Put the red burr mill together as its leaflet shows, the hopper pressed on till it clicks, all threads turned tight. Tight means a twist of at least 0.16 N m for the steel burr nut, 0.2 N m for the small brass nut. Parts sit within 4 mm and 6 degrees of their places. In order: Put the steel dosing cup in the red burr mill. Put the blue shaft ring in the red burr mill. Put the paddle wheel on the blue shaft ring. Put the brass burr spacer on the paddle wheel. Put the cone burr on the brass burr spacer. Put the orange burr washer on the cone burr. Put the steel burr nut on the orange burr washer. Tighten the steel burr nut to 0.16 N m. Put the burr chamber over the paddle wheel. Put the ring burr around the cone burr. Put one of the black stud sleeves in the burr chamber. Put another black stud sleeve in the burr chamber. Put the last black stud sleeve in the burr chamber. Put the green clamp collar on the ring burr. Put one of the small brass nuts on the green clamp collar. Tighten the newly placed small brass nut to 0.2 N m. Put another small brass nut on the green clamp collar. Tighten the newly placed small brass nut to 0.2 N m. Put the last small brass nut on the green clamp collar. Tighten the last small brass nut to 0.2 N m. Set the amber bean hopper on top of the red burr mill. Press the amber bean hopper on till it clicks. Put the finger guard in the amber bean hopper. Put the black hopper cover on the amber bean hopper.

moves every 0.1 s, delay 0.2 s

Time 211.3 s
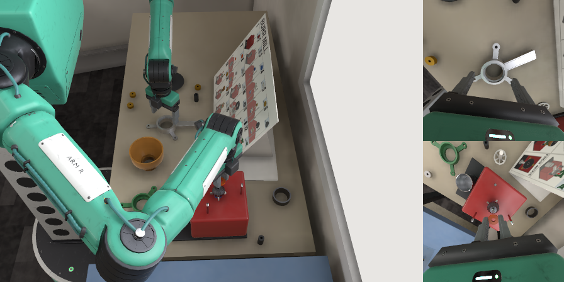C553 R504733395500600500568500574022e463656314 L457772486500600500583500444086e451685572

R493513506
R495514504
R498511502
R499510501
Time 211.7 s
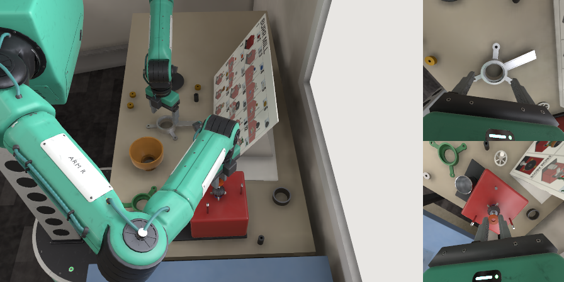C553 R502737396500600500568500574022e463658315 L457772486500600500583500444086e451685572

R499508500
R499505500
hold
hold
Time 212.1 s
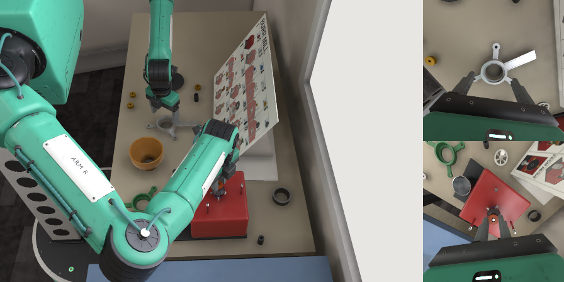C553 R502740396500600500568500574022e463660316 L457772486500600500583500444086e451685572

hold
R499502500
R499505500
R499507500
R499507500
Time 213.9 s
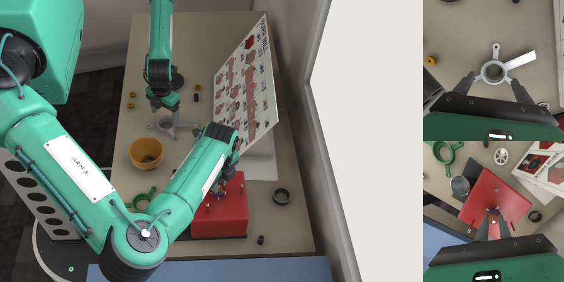C553 R502742396501600500568500574022e463661316 L457772486500600500583500444086e451685572

R500501500
R500501499
hold
R499501499
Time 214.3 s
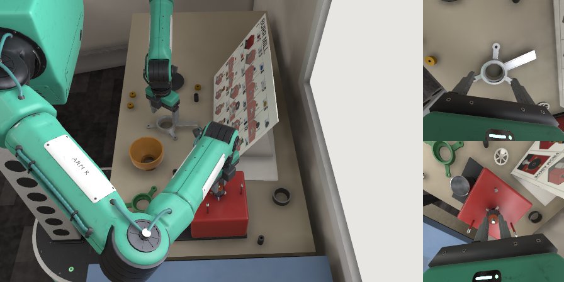C553 R503743396500600500568500574022e463661316 L457772486500600500583500444086e451685572

R498501499
R497501500
hold
R499501500
R499502500
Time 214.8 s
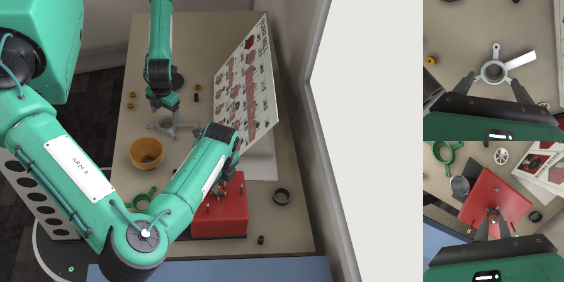C553 R502743396500600500568500574022e463661316 L457772486500600500583500445086e451685572

hold
hold
hold
R499501500500500500513
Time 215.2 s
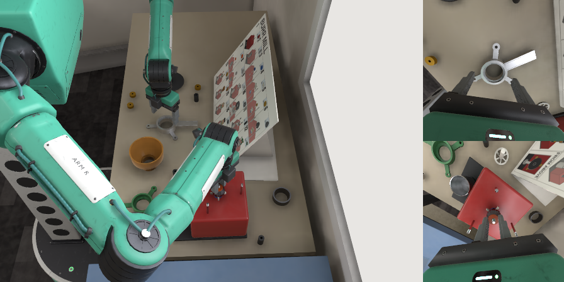C553 R502743396500600500568500574022e463661316 L457772486500600500583500444086e451685572

hold
hold
hold
R499492501
R499478501e502487497
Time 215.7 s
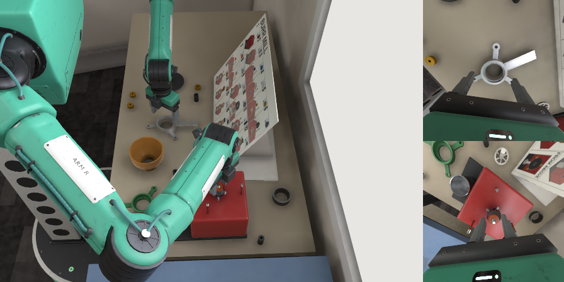C553 R502743396500600500568500574035e463661316 L457772486500600500583500444086e451685572

R489476497e497485492
R471489492e487491485
R457503488500500500507
R452511486
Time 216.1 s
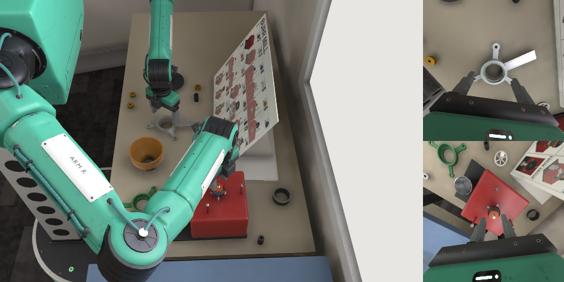C553 R499736395500600500568500574035e460657312 L457772486500600500583500444086e451685572

R451516485
R451518486
R452519487
R451520487
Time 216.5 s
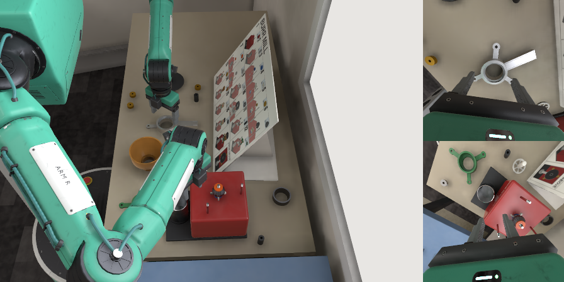C553 R479741389500600500568500574042e449659304 L457772486500600500583500444086e451685572

R452521487
R452523486e476502488
R454525487e478503490
R456527487e479505492
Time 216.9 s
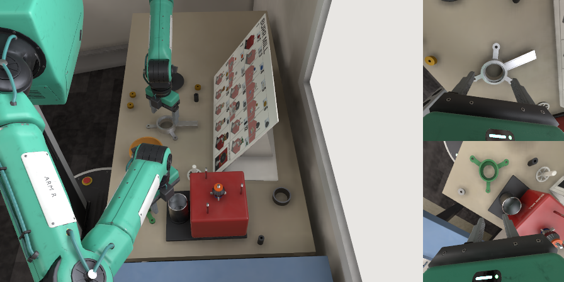C553 R458750382500600500568500574042e438661298 L457772486500600500583500444086e451685572

R458530488e481507494
R461534489e484510497
R468536491e490512500
R479534495
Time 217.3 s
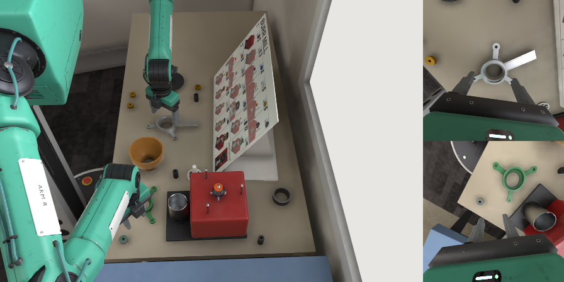C553 R439762376500600500568500574042e429665295 L457772486500600500583500444086e451685572

R489525498
R495511499
R498503500
hold
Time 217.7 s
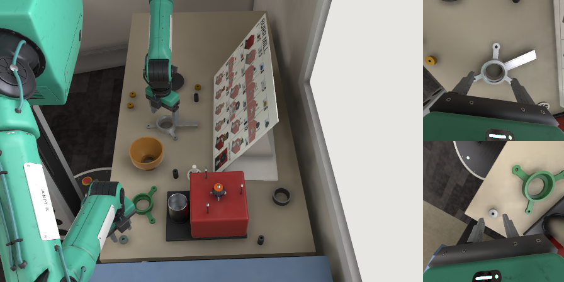C553 R432774374500600500568500574042e428670297 L457772486500600500583500444086e451685572

hold
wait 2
R500500501
hold
R500501501
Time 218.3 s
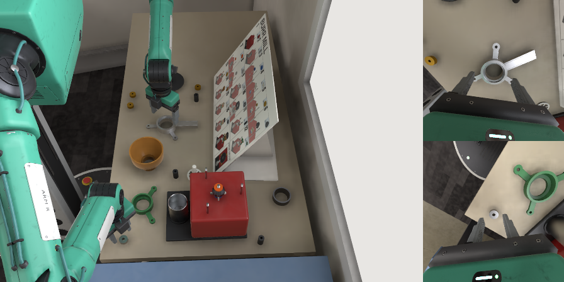C553 R432774374500600500568500574042e428670297 L457772486500600500583500444086e451685572

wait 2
R499510500
R499520499
R499521499
R500517500
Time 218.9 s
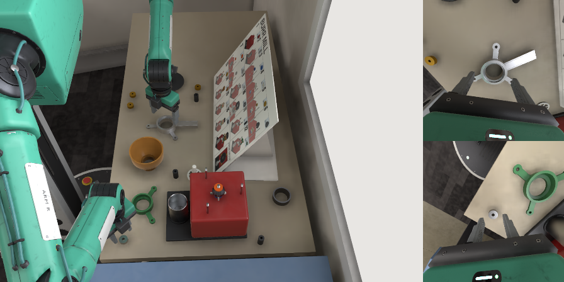C553 R432777374500600500568500574042e429672298 L457772486500600500583500444086e451685572

R499514501
R499511500
R499506500
hold
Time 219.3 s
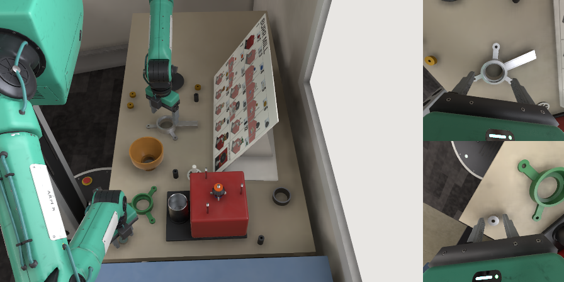C553 R432784374500600500568500574042e430675300 L457772486500600500583500444086e451685572

hold
R499502501
hold
R499503500
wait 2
R499501500
R499500500
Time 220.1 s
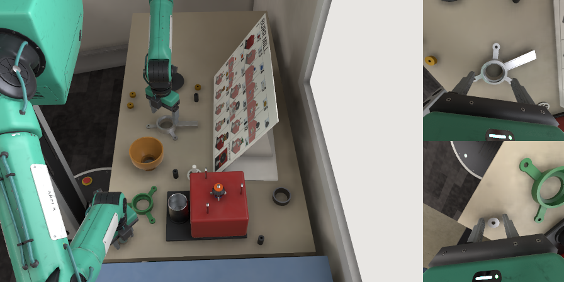C553 R432785374500600500568500574042e430675300 L457772486500600500583500444086e451685572

R500499501
hold
hold
R499501500
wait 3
R498501500
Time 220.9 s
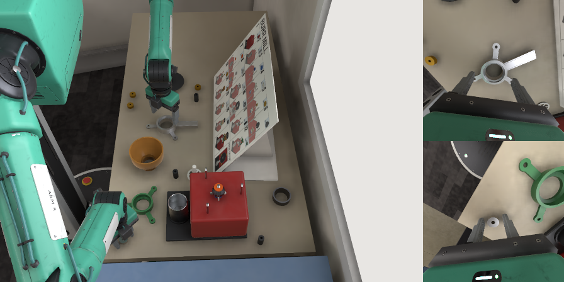C553 R432785374500600500568500574042e430675300 L457772486500600500583500444086e451685572

hold
R499501500
hold
hold
R499501500500500500472
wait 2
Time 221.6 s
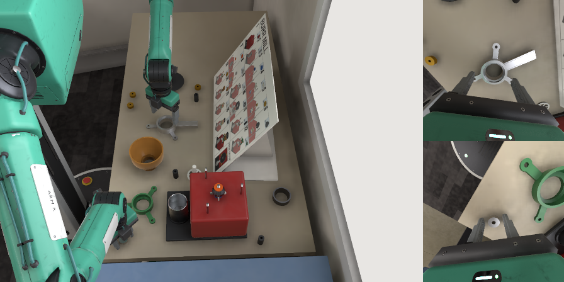C553 R432785374500600500568500574042e430675300 L457772486500600500583500444086e451685572

hold
R499494501
R499483501
R504472502500495500500
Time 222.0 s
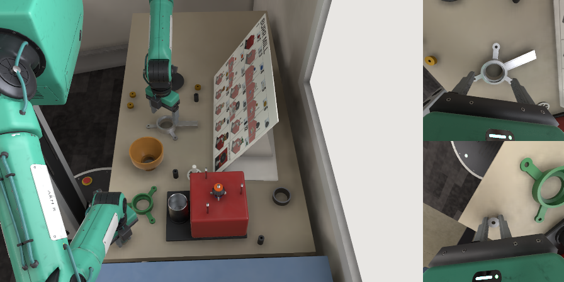C553 R432785374500600500568500574023e429675299 L457772486500600500583500444086e451685572

R512464504500486500500e506477493
R522463508500479500500e514477496
R533464512500476500500e519480501
R540466514500475500500e524482505
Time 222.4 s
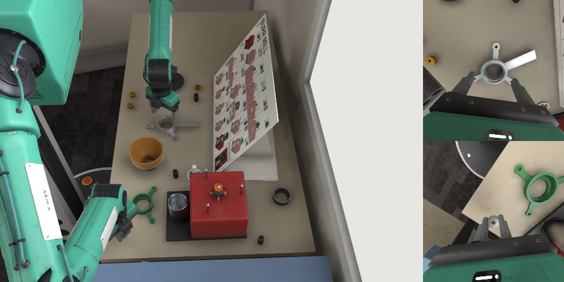C553 R435771375500600500557500582023e431667297 L457772486500600500583500445086e451685572

R544470515500474500500
R545473515500474500500
R545475515499474500500
R547475516499474500500
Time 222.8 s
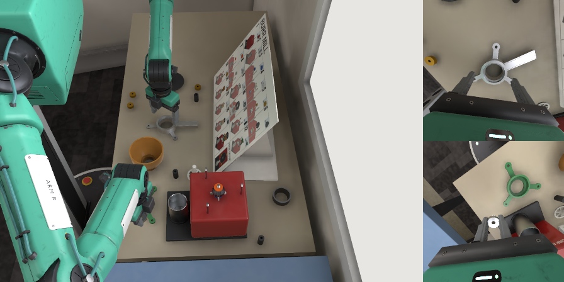C553 R453757381500600501522499598023e442659299 L457772486500600500583500444086e451685572

R548476517500474500500
R548477516500475500500
R548477516500474499500e530480519
R547478515500474499500
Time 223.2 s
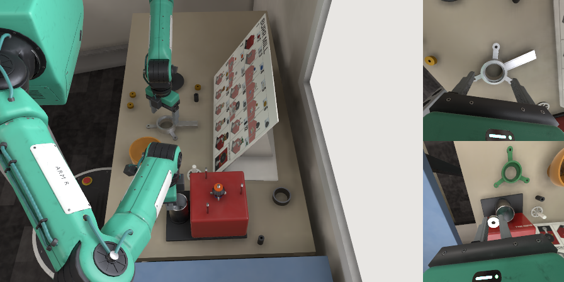C553 R474746388500600500483500598023e455653306 L457772486500600500583500444086e451685572

R548478515500474500500
R544481514500477500500
R537487513500480499500
R524493508500486499500
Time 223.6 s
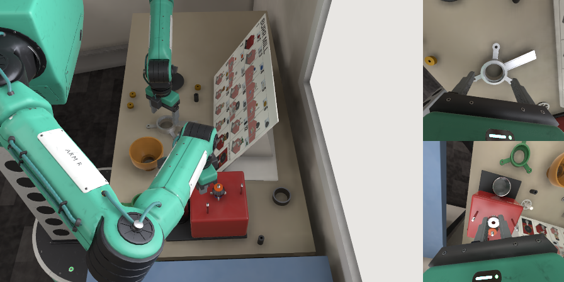C553 R495736395500600500446499584023e466646315 L457772486500600500583500444086e451685572

R511497503
R501500501
R498501500500500500500
hold
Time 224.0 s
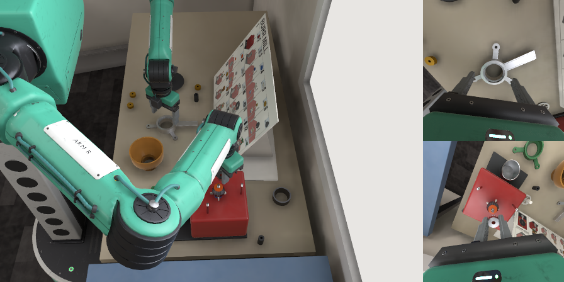C553 R504733398500600500433500575023e469645318 L457772486500600500583500444086e451685572

hold
R495507497
R492513494
R493513495
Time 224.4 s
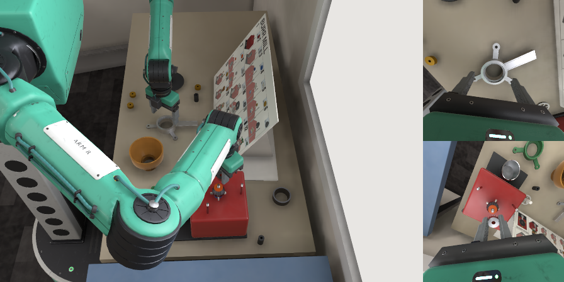C553 R503734397500600500433500575023e469645317 L457772486500600500583500444086e451685572

R497511498
R499511500
R499510500
R499506500
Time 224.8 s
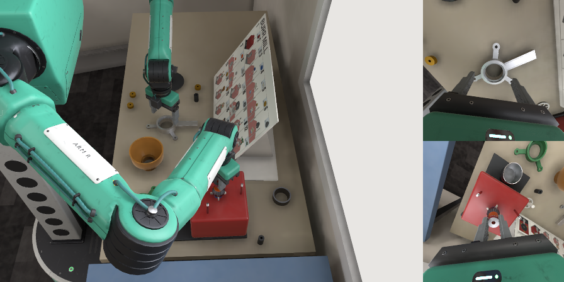C553 R502739396500600500433500575023e468648317 L457772486500600500583500444086e451685572

hold
hold
R499502500
R499499500
